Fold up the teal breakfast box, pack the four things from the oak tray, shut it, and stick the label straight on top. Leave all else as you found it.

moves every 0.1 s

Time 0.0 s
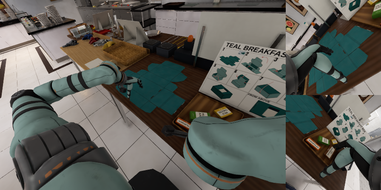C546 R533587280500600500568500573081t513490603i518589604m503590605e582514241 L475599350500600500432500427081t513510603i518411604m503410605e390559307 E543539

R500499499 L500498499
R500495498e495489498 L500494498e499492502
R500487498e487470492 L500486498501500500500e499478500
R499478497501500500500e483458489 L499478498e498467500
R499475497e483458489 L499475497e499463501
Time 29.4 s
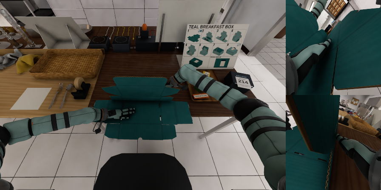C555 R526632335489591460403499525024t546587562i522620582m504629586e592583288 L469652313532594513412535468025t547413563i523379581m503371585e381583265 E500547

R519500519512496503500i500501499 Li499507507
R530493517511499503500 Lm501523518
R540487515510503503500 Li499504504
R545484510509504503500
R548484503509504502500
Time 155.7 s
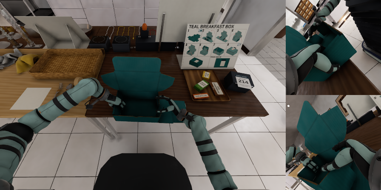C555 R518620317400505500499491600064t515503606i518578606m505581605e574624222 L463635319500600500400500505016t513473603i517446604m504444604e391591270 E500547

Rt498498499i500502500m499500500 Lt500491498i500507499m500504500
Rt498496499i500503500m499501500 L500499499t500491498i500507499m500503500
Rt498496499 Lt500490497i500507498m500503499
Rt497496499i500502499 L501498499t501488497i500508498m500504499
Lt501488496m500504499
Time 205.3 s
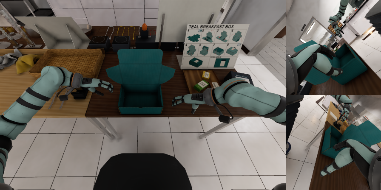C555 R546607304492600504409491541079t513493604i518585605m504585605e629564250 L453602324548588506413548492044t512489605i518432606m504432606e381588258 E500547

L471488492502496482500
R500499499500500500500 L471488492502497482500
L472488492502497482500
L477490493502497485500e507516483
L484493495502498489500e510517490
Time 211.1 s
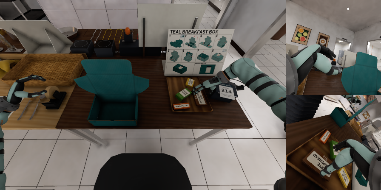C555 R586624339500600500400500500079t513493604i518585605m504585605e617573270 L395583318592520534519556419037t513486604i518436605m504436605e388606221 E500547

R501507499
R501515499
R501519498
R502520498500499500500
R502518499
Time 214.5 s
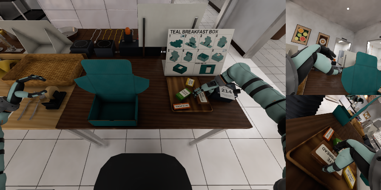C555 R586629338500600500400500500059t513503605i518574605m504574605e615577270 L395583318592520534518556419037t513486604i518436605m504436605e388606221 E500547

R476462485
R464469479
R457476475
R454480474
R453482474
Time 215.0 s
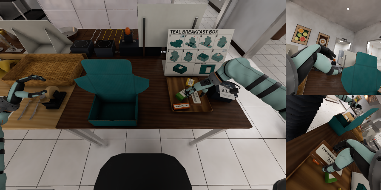C555 R565615326501600500400501500059t513503605i518574605m504574605e621571265 L395583319592520534519556419037t513486604i518436605m504436605e388606222 E500547

R451484477
R449488480
R446492485500501501500
R445495489
R444497491
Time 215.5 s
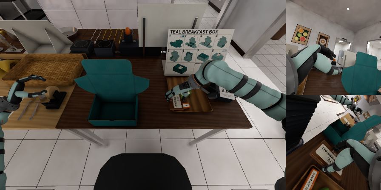C555 R536611318501600500400501501059t513503605i518574605m504574605e616572272 L395583319592520534519556419037t513486604i518436605m504436605e388606222 E500547

R444498491
R444498491
R444498492
R444499493
R445499494e456511524
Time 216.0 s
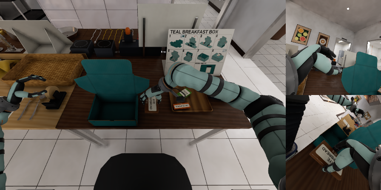C555 R506611315501600500400501501059t513503605i518574605m504574605e597577288 L395583318592520534519556419037t513486604i518436605m504436605e388606221 E500547

R444498495
R444499497
R444499498 L501498498
R444499499
R444499499
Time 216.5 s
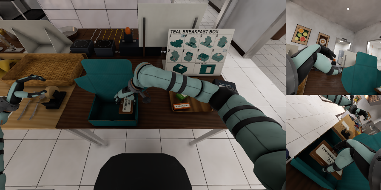C555 R475611314501600499400501500059t513503605i518574605m504574605e571579298 L395583318592520534519556419037t513486604i518436605m504436605e389606221 E500547

R445499499
R446502499
R449509499t500521499e449504494
R466526498
R483542498
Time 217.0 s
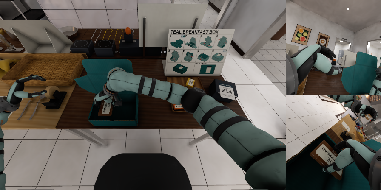C555 R452620314501600499400501500059t513503605i518574605m504574605e546580298 L396583318592519534519556419037t513486604i518436605m504436605e389606221 E500547

R495547499
R500543500
R501531499
R500519498
R501509499
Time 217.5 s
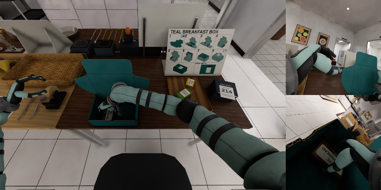C555 R450638314500600500400500501059t513503605i518574605m504574605e542589291 L396583318592520534519556419037t513486604i518436605m504436605e389606221 E500547

hold
hold
hold
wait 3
R502498500
hold
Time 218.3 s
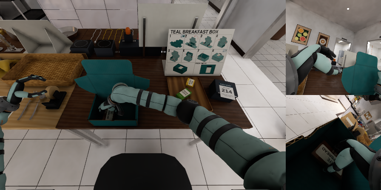C555 R451638314500600500400500501059t513503605i518574605m504574605e542590291 L396583318592519534519556419037t513486604i518436605m504436605e389606221 E500547

R501498499
hold
Rt500516499i499490500m500494500
Rt500505500i500497500m500498500
Rt500499500i500501500m500501500
Rt500499500i500501500m500501500
Rt500499500i500502500m500502500
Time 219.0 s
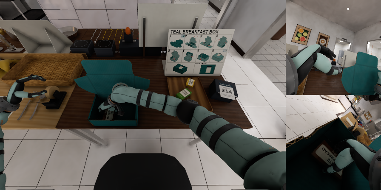C555 R451638314500600500400500501063t513500604i517576605m503576605e542590291 L396583318592519534519556419037t513486604i518436605m504436605e389606221 E500547

Rt500499500i500502500m500503500
Rt500495500i500507500m500507500
Rt500495500m500506500
Rt500497500
hold
Rt500501500
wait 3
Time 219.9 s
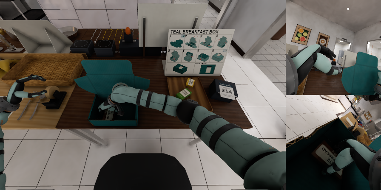C555 R451638314500600500400500501074t512496604i517583605m503583605e542590291 L396583318592519534519556419037t513486604i518436605m504436605e389606221 E500547

R501496499
R501484499
R501470499
R501458498
R503450498
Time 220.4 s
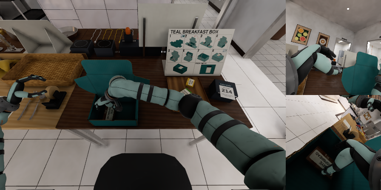C555 R451624314500600500400500501074t512496604i517583605m503583605e544585294 L396583318592519534519556419037t513486604i518436605m504436605e389606221 E500547

R515454500500501500500
R529465502501502500500
R542480504501503500500
R551492506502503499500 L502498499500499500500
R555497506502504499500
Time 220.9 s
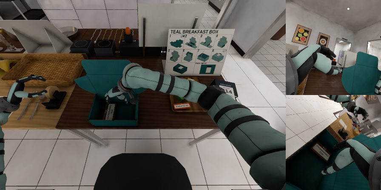C555 R470611316500600504400500506074t512496604i517583605m503583605e561579299 L396583318592519535519556419037t513486604i518436605m504436605e389607221 E500547

R555499506502504499500 L501498499
R555499506502504499500
R555499506501504498500e546500486
R555498506501504498500
R555498506502504499500
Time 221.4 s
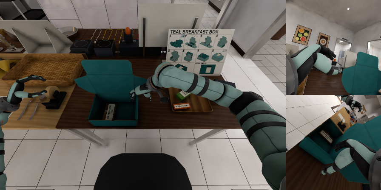C555 R500610320502600508401501514074t512496604i517583605m503583605e588579292 L395583318592519535519556419037t513486604i518436605m504436605e389607221 E500547

R556499506502504499500
R556499506502504499500
R555499506502504499500
R555499507503504499500
R553499511503504499500
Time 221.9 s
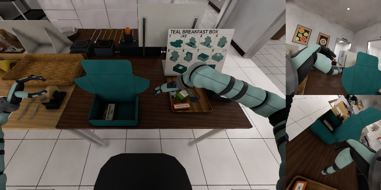C555 R529610324503599513402501521074t512496604i517583605m503583605e610574278 L395583318592519535519556419037t513486604i518436605m504436605e389607221 E500547

R551499517503505498500e522492477
R547501526503506498500
R542502533503506499500
R538502536504506499500
R537503538504506498500
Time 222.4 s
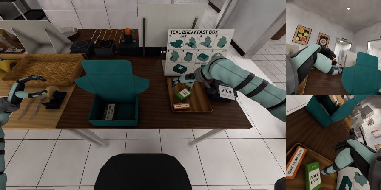C555 R553612341507598518405501531074t512496604i517583605m503583605e617571270 L395583319592519535519556419037t513486604i518436605m504436605e389607221 E500547

R537502539505507498500
R536502539505507498500
R536502539505506498500
R535504538505506499500
R533512535504506499500
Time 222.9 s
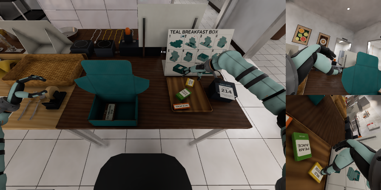C555 R573614363511596524409500542074t512496604i517583605m503583605e614573275 L395583318592519535519556419037t513486604i518436605m504436605e389607221 E500547

R529520531503505498500
R520523522
R512522512
R505513505
hold
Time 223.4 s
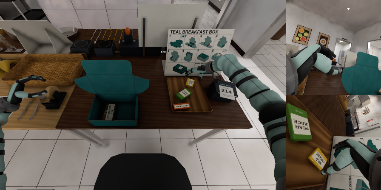C555 R582625371513596525411500545074t512496604i517583605m503583605e606577280 L395583318592519535519556419037t513486604i518436605m504436605e389607221 E500547

R499499499
hold
hold
hold
R499499499
hold
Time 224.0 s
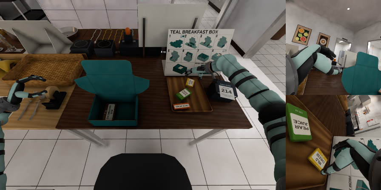C555 R581625371513596526411500545074t512496604i517583605m503583605e606577280 L395583318592519535519556419037t513486604i518436605m504436605e389607221 E500547

hold
hold
R500507499t500501500i500499500m500499500
R501515498t500507501i500495501m500498500
R501518497t500502500i500497500
R501520497t500504500i500497500m500498500
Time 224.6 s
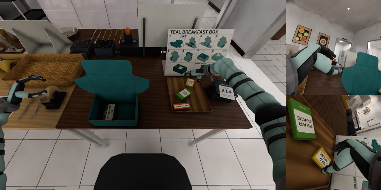C555 R581631371513596525411500545068t513500605i517580606m503581605e605580280 L395583318592519535519556419037t513486604i518436605m504436605e389607221 E500547

R501518498t500511500i500493500m500496500
R502515498t500502500i500499500m500499500
R501508498t500498500i500501500m500499500
hold
R500499499
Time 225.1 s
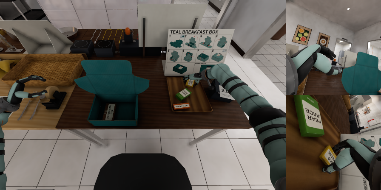C555 R582638370513596526411500545065t512501605i517578606m503579605e603583280 L395583318592519535519556419037t513486604i518436605m504436605e389607221 E500547

hold
Rt500501500i500498500m500497500
Rt500503500i500496500m500495500
Rm500495500
Rt500503500i500496500m500495500
Rt500503500i500496500m500495500
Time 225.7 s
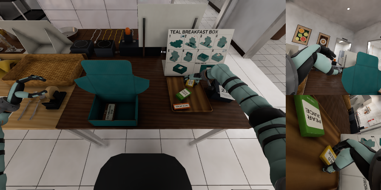C555 R582638370513596526411500545057t513504605i517574605m504573605e603583280 L395583318592519535519556419037t513486604i518436605m504436605e389607221 E500547

Rt500503500i500496500m500495500
Rt500503500i500496500m500495500
Rt500503500i500496500m500495500
Rt500503500i500495500m500495500
Rt500503500i500495500m500495500
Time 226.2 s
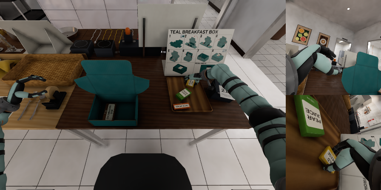C555 R582638370513596526411500545048t513507605i517568605m504567605e603583280 L395583318592519535519556419037t513486604i518436605m504436605e389607221 E500547

Rt500498500i500495500m500501500
Rt500500499i500499500m500499500
Rt500509499i500496499m500497499
Rt501519499i500491499m500494499
Rt501522498i500488498m500493499
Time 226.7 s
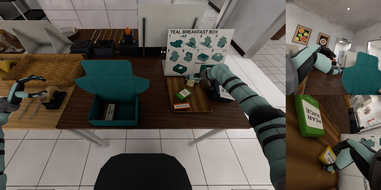C555 R582638370513596526411500545046t513508604i517566605m504566605e603583280 L395583318592519535519556419037t513486604i518436605m504436605e389607221 E500547

Ri500488498
Rt501522497i500485497m500490498
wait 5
R500496499
R500484499
R499471497501499500500
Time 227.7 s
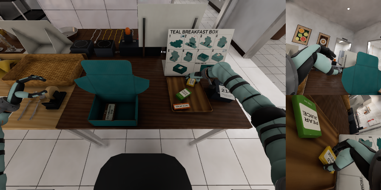C555 R582633370513596526411500545045t513508605i518565605m503565606e604582279 L395583318592519535519556419037t513486604i518436605m504436605e389607221 E500547

R492464488500497500500
R483463478500496501500
R475471468500494501500
R469480462500493500500
R467485459499492500500
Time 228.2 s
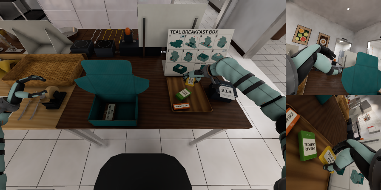C555 R569619356512595528407501536045t513508605i518565605m503565605e614576272 L395583318592519535519556419037t513486604i518436605m504436605e389607221 E500547

R467486458499492501500
R467486458499492501500
R466487459499492501500
R463488462499492501500
R459490465499492501500
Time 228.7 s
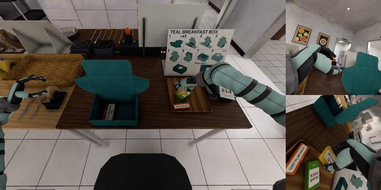C555 R550612335507595529403500522045t513508605i518565605m503565605e619573266 L395583318592519535519556419037t513486604i518436605m504436605e389607221 E500547

R455493469499492501500
R452496474499492501500
R450497477500493500500
R450498478500493500500
R450498479500493501500
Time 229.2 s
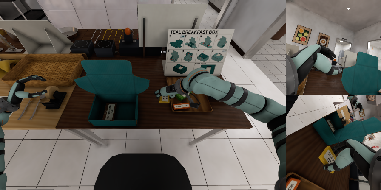C555 R523611322503596529400501509045t513508605i518565605m503565605e611578275 L395583318592519535519556419037t513486604i518436605m504436605e389607221 E500547

R450498479500493501500
R450498481499494501500
R449498484500495501500e459513523
R448498489500497500500e454512522
R448498494500498500500e451508521
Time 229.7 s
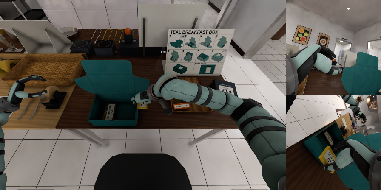C555 R494611314501596529400501500045t513508605i518565605m503565605e589584289 L395583318592519535519556419037t513486604i518436605m504436605e389607221 E500547

R448499497
R447499498
R447498498
R447498498
R448499499
